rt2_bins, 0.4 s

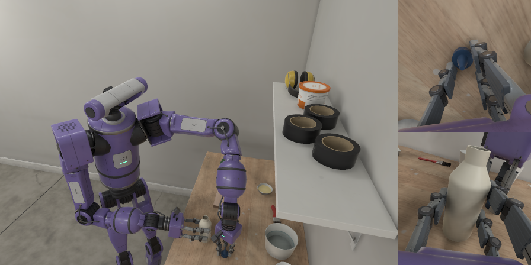R 426 238 68, 55 82 -14, 83 -56 0, 53. L 546 281 23, 0 0 -100, -94 -34 0, 29. Camera 1105 -213 1064, -74 45 -50, 52 85 0

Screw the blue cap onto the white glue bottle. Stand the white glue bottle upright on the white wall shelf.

0 128 128 128 128 128 128 166 127 127 161 128 127 173 214
